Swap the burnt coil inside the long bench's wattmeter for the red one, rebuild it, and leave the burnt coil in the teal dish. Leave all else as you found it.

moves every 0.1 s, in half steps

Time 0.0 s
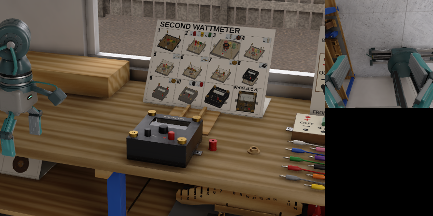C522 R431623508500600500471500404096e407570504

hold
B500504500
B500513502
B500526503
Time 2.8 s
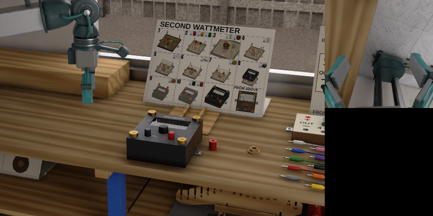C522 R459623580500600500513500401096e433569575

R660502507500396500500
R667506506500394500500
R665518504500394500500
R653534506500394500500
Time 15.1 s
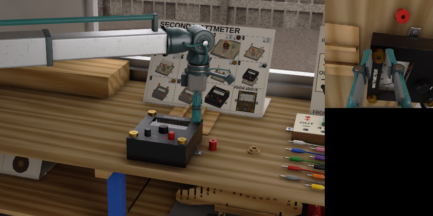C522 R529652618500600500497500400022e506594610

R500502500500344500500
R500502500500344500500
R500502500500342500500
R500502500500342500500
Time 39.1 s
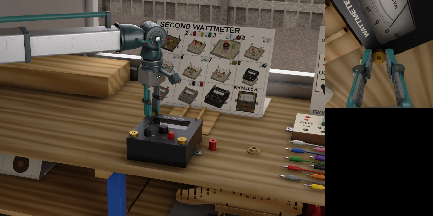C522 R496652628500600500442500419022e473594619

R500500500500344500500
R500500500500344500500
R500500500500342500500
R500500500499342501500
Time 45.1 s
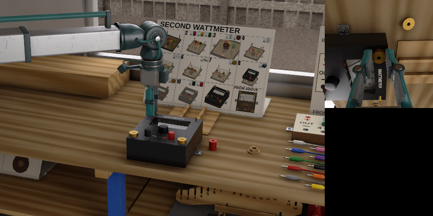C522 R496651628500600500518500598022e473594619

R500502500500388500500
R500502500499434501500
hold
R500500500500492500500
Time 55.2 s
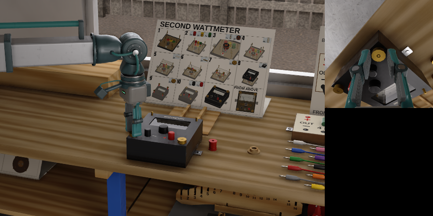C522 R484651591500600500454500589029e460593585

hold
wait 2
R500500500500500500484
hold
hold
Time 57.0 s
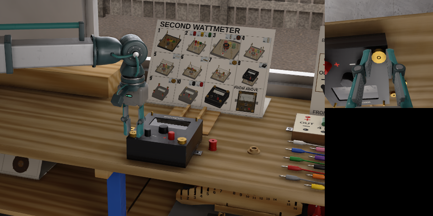C522 R484652590500600500403500524024e460594585

R500500500500344500500
R499500501500344500500
R499500501500344500500
R499500501500344500500
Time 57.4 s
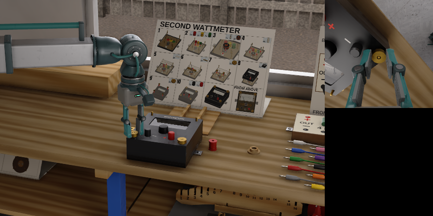C522 R485652590500600500421500439024e460594585

R499500501500344500500
R499500501500342500500
R499500501499342501500
R497500500499342501500
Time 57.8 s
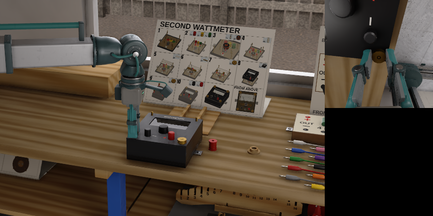C522 R485652591500600500498500400024e460594585

R499500499499344501500
R499500499499344501500
R499500499499344501500
R499500499499344501500
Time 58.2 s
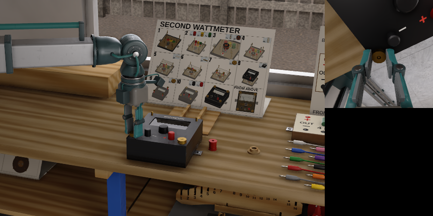C522 R485651591500600500577500436024e460594585

R499500499500344500500
R499502499500344500500
R500502500500344500500
R500502500500344500500
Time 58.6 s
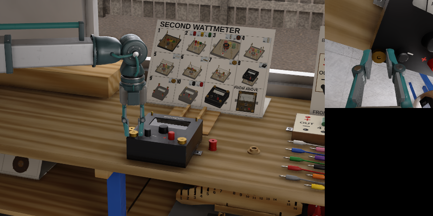C522 R484651591500600500598500520024e460594585

R500502500500342500500
R500502500500342500500
R500502500500342500500
R500502500499352501510
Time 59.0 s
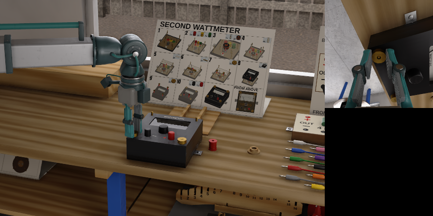C522 R484651591500600500555500584024e460594585

R500502500499390501505
R500502500500442500500
R500500500500522500500
R500500500500588500500
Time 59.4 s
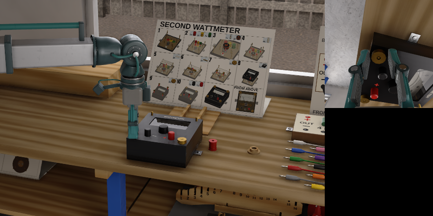C522 R484652591500600500504500600029e460594585

R500500500500634500500
R500500500500650500500
R500500500500656500500
R500500500499656499500
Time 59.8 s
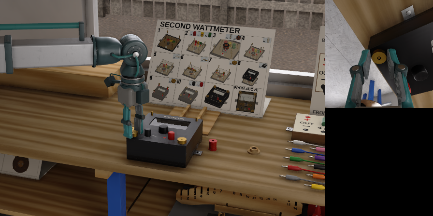C522 R484652591500600500574500567029e460594585

R500500500499656499500
R500500500499656499500
R500500500500656500500
R500500500500656500500
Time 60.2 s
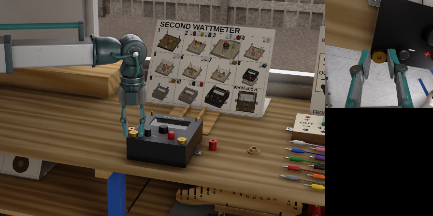C522 R484652591500600499599500484029e460594585

R500500500500656500500
R500500500500656500500
R500500500500658500500
R500500500500658500500
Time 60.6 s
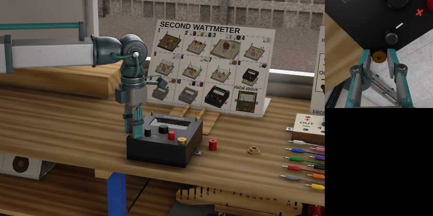C522 R484652591500600500549500413029e460594585

R500500500499656499500
R500500500499656499500
R500500500499656499500
R500500500501656499500
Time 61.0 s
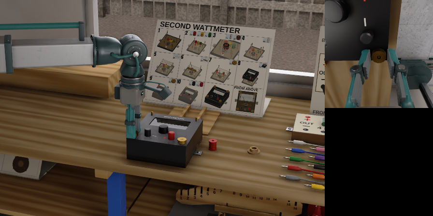C522 R484652591500600499463499407029e460594585

R500500500501656499500
R500500500501656499500
R500500500500656500500
R500500500500656500500
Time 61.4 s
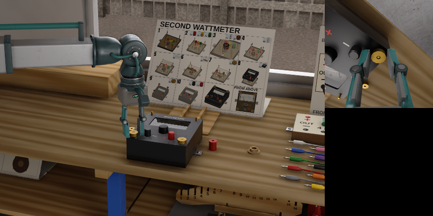C522 R484652591500600500404500471029e460594585

R500500500500656500500
R500500500500656500500
R500500500500658500500
R500500500500650500484
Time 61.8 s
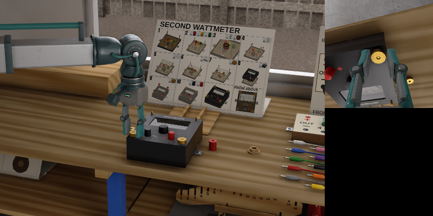C522 R484652591500600500418500557029e460594585

R500500500500608500500
hold
R500500500500520500500
hold
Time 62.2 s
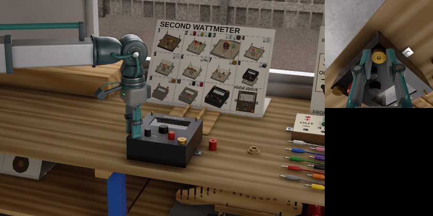C522 R484652591500600500453500588024e460594585

hold
hold
hold
R500500500500450500500
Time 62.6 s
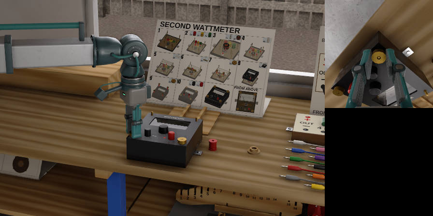C522 R484652591500600500453500588024e460594585

R500500500500400500500
R500500500500360500500
R500500500500348500500
R500500500500346500500
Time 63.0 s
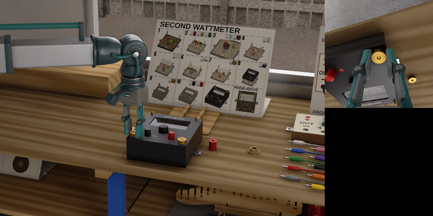C522 R484652590500600500409500542024e460594585

R500500500500344500500
R500500500500344500500
R500500500500344500500
R500500500500344500500
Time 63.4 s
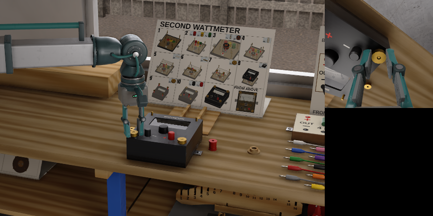C522 R485652590500600500411500455024e460594585

R499500501500344500500
R499500501499342501500
R499500501499342501500
R500500500499342501500
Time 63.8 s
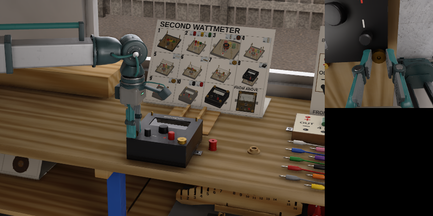C522 R485652591500600500479500402024e460594585

R500500500499344501500
R499500499499344501500
R499500499499344501500
R499500499500344500500
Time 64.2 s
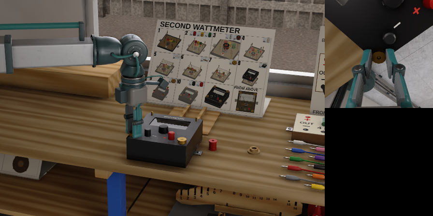C522 R485652591500600500554500416024e460594585

R500500500500344500500
R500500500500344500500
R500500500500344500500
R500500500500342500500
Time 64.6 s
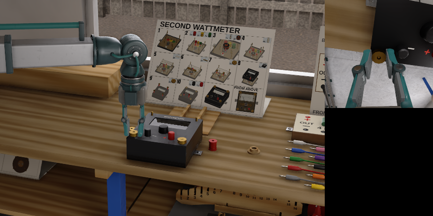C522 R485651591500600500600500501024e460594585

R500500500500342500500
R500500500500344500500
R500500500500344500500
R500502500500344500500
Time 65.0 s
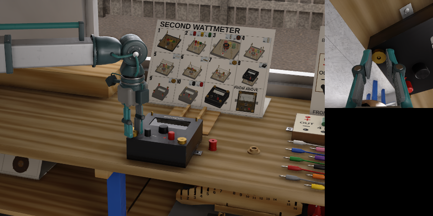C522 R484651591500600500561500579024e460594585

R500502500500350500510
R500502500500390500505
R500502500500442500500
R500500500500522500500
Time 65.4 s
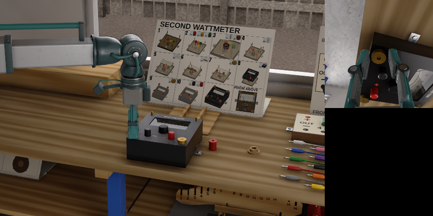C522 R484652591500600500500500600033e460594585

R500498500500588500500
R500500500500634500500
R500500500500650500500
R500500500500654500500
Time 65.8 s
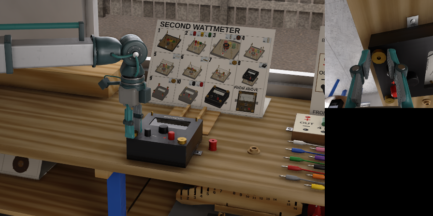C522 R484652591500600500555500584029e460594585

R500500500500656500500
R500500500500656500500
R500500500500656500500
R500500500500656500500
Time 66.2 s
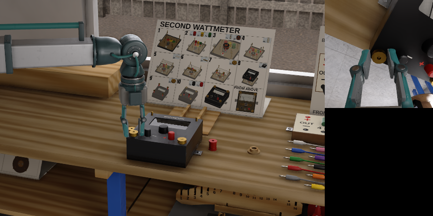C522 R484652591500600500598500521029e460594584

R500500500500656500500
R500500500500658500500
R500500500500658500500
R500500500500656500500
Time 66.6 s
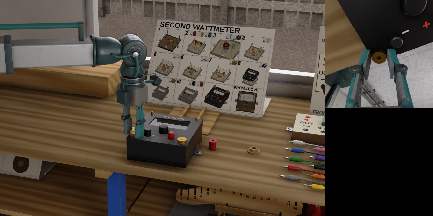C522 R484652591500600500570500428029e460594585

R500500500500656500500
R500500500500656500500
R500500500500656500500
R500500500500656500500
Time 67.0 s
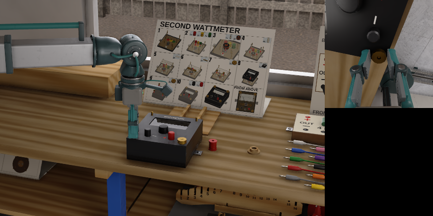C522 R484652591500600500488500401029e460594585

R500500500500656500500
R500500500500656500500
R500500500500650500484
R500500500500612500500
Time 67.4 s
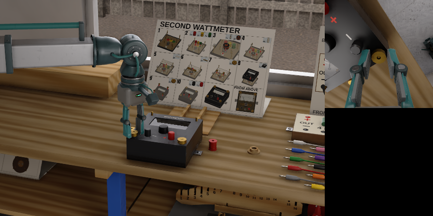C522 R484652591500600500415500447029e460594585

R500500500500558500500
R499500499500478500500
R499500499500410500500
R500500500500366500500
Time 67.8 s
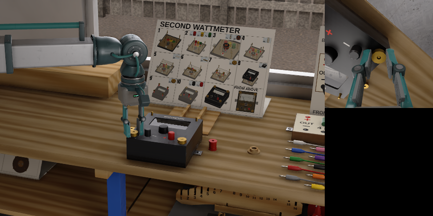C522 R484652591500600500412500453024e460594585

R500500500500350500500
R500500500500346500500
R500500500500344500500
R500500500500344500500
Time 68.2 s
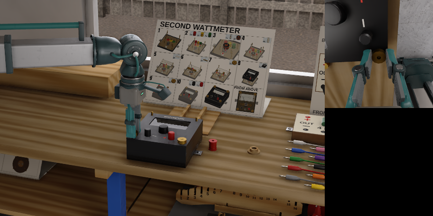C522 R484652591500600500479500402024e460594585

R500500500500344500500
R500500500500344500500
R500500500500342500500
R500500500499342501500
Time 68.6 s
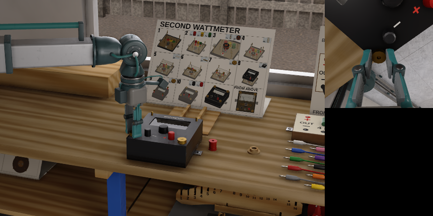C522 R484652590500600500563500423024e460594584

R500500500499344501500
R500500500499344501500
R500500500500344500500
R500500500501344501500
